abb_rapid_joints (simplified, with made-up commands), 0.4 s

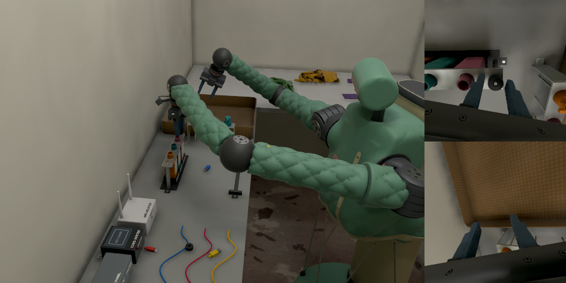R joints -15 77 50 125 72 -116 -52, 504 -673 205, 30 -30 -91, -87 32 -39, 52. L joints 100 -19 -85 63 -82 95 -133, 671 -463 134, -1 0 -100, -59 -81 1, 36. Torso joints 477. Camera 916 1032 948, -22 -84 -50, -97 25 0
T_ROB_R: MoveAbsJ [-14.7,76.7,49.7,125.0,71.9,-116.1,-51.6], v10, fine, tool0;
T_ROB_R: g_MoveTo 51.8;
T_ROB_L: MoveAbsJ [100.1,-18.7,-85.4,63.0,-82.1,95.0,-133.5], v10, fine, tool0;
T_ROB_L: g_MoveTo 35.8;
Set_torso [477.2];

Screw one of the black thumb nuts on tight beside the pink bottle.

T_ROB_L: MoveAbsJ [102.1,-18.6,-88.0,63.1,-79.0,92.9,-86.0], v30, fine, tool0;
